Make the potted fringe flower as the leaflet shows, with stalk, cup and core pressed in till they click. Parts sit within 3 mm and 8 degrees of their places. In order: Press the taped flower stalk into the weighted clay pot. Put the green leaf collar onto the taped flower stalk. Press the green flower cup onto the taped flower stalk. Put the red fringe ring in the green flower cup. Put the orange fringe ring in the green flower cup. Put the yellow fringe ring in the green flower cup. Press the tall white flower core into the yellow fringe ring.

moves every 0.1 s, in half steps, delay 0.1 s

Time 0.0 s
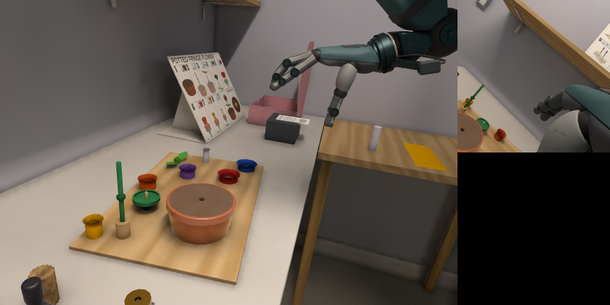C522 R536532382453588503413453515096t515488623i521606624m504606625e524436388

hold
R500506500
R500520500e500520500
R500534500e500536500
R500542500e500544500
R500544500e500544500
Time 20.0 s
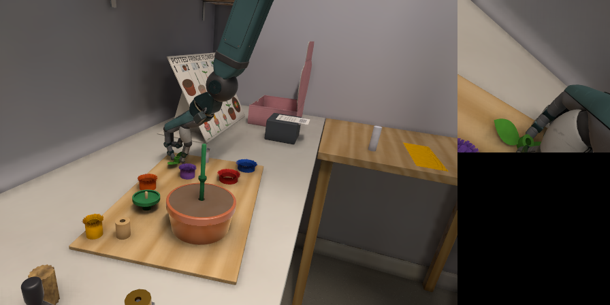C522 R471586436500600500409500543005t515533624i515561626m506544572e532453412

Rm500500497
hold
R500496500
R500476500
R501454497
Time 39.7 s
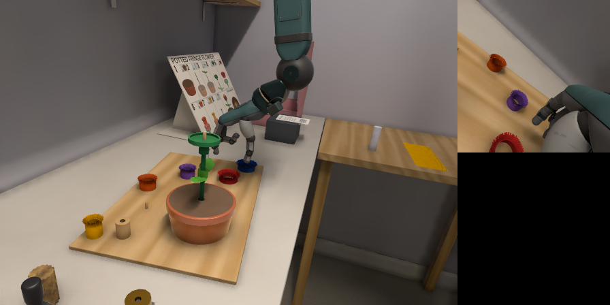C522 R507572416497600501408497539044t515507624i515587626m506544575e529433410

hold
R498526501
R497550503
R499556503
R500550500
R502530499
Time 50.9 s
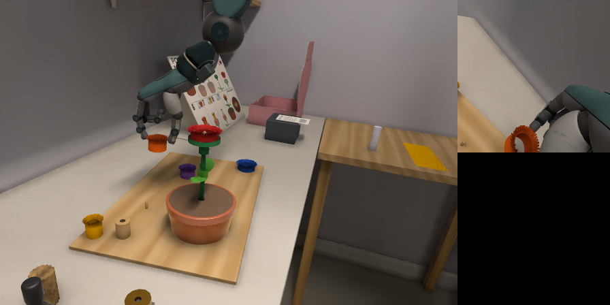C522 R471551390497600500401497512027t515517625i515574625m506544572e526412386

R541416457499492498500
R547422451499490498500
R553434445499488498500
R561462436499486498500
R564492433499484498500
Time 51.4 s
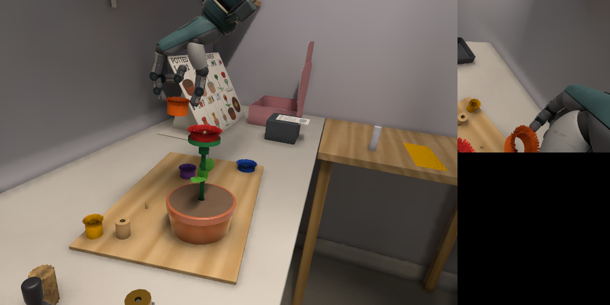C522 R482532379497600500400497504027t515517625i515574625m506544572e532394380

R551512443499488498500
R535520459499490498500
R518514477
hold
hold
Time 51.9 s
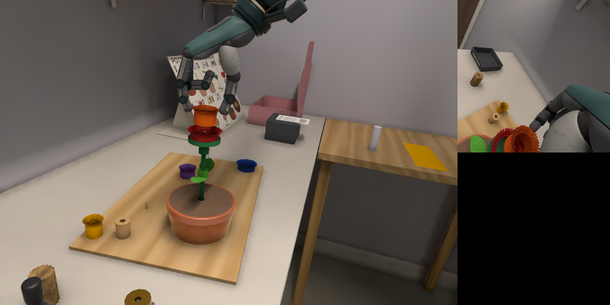C522 R494533367498600500400498494027t515517625i515574625m506544572e533393373

hold
hold
R497504499501500496500
R497508499501498491500
R497512499
R498516501
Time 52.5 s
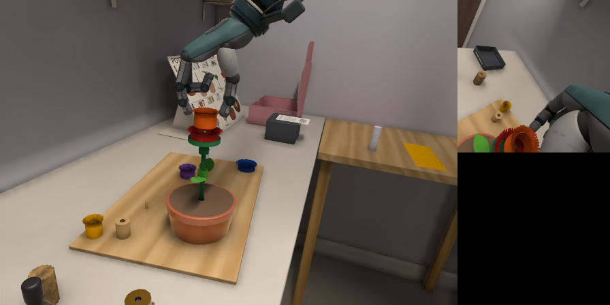C522 R494534366502600501400502493027t515517625i515574625m506544572e532394372

R500522500
R500522500t500502499
R501514502t500501500i500499500
R501504502t500499500i500501500
Rt500497500i500504500
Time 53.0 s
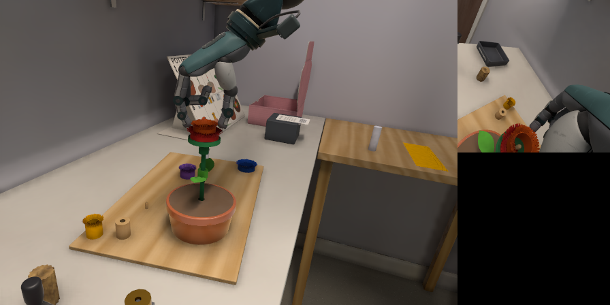C522 R493539366503600501400503493027t515517625i515574625m506544572e530398372

R502500499t500497500
hold
Rt500499500m500500501
Rm500500502
Rt500501500
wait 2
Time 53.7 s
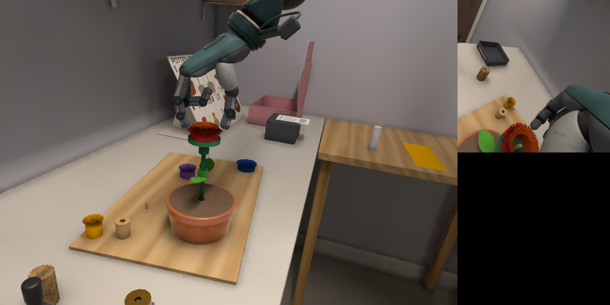C522 R494539366502600501400503493031t515515625i515578625m506544574e530398372

R486482496502498499500
R470466493503494501500t500505500i500495500
R443470485508486504500t500502500i500498500
R415486478511480503500t500504500i500496500
R405512474511478503500
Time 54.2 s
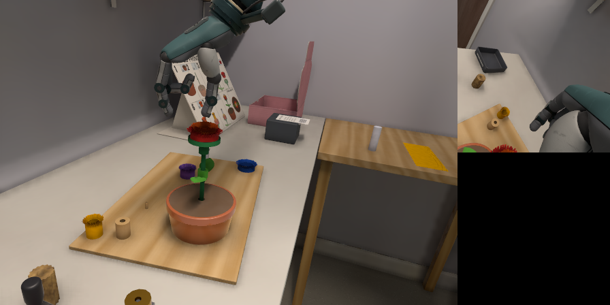C522 R481534363501600506401502484027t515517625i515575625m506544574e532395370

R412538476510480505500t500501500i501500500
R426558480508484506500t500502500i501499500
R437574483508486506500t500501500i500499500
R444584485508488504500i500498500
R449588485506488504500i500499500
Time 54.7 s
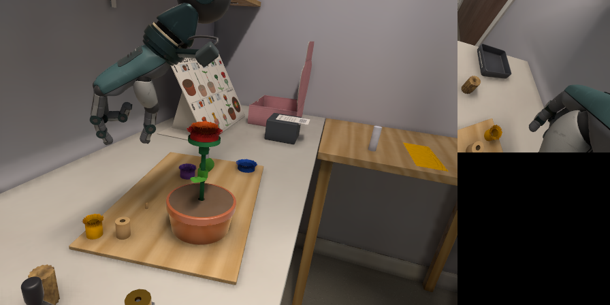C522 R461550358496599515405501469024t515520625i515573625m506544574e524417367

R453590484506490504500
R456586487506490504500
R465570490506492504500
R477550493503494503500
R490526495
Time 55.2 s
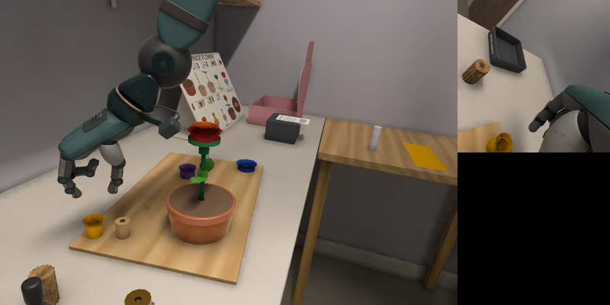C522 R450570355493598519408501461024t515520625i515573625m506544574e523442366

R497508499
hold
hold
hold
R500524500
R499548498
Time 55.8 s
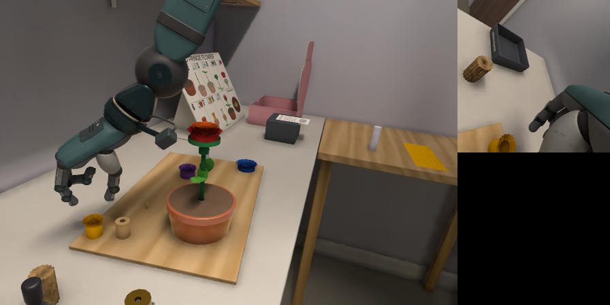C522 R449572355492598519408500461024t515520625i515573625m506544574e524446365

R500556500
R500548500
R502526499
R502508499
hold
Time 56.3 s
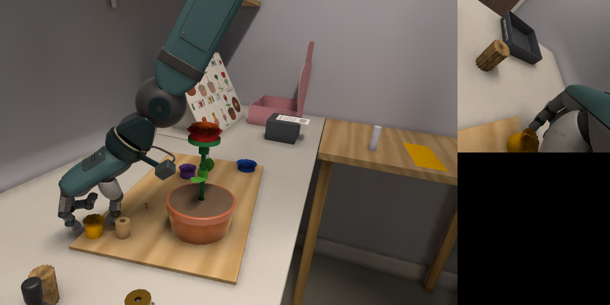C522 R449583355492598519408500461024t515520625i515573625m506544574e526457366

Rt500506500i500496500
hold
Rt500506500i500496500
Rt500505500i500496500
Rt500505500i500496500
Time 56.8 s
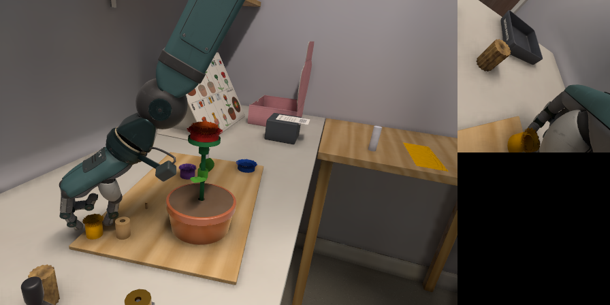C522 R449583355492598519408500461016t515526625i516569625m506544574e526457366

Rt500505500i500496500
Rt500501500i500499500
Rt500502499i500498499m500500499
Rm500500498
Rt500505499i500496499m500500497
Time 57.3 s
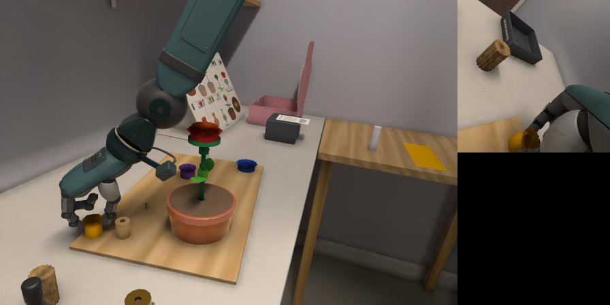C522 R449583355492598519408500461013t515528625i515568626m506544574e526457366

hold
hold
R501474502
R504446501
R516428503
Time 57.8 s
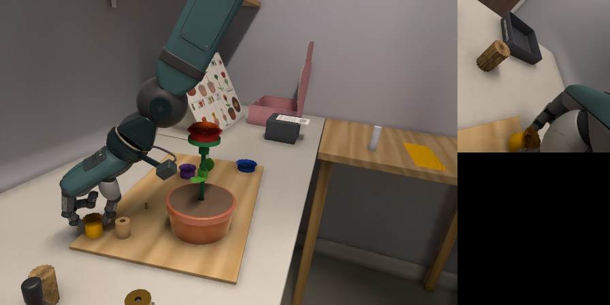C522 R449579355492598519408500461011t515529625i515567625m507544571e524450366

R530422509
R546418512500502500500
R556416515
R560416516500502500500
R562418515500502500500
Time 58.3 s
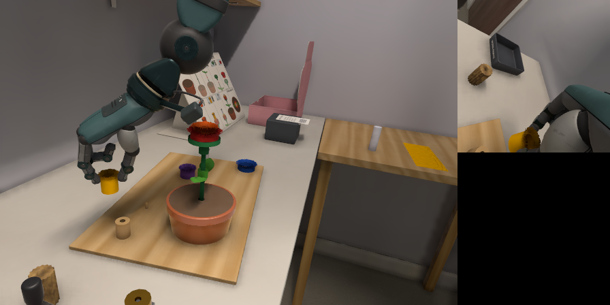C522 R460557357491598519408499462011t515529625i515567625m507544571e524421366

R560418516500502500500
R560418516500502500500
R563420517500502500500
R569426517499504498500
R576446519499504498500
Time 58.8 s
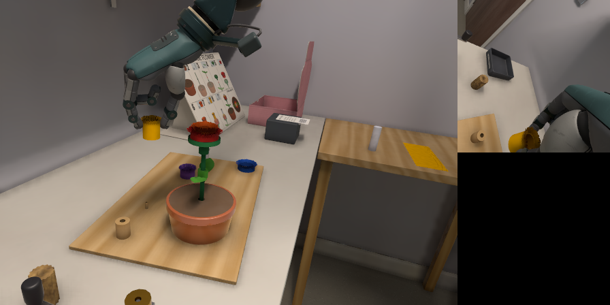C522 R477535362490598519407497464011t515529625i515567625m507544571e532396368

R581468522500504500500
R567496518
R544518513500502500500
R521520506
R505508503
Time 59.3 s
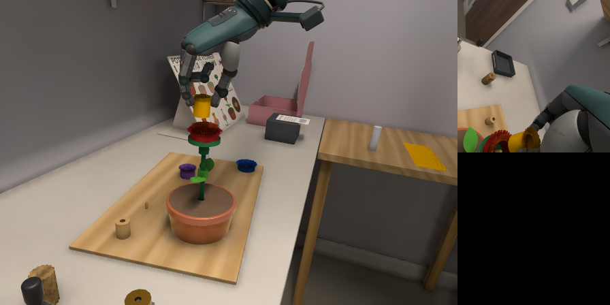C522 R494531366490598518406497466011t515529625i515567625m507544571e533393370

hold
hold
hold
hold
R500504500501500497500
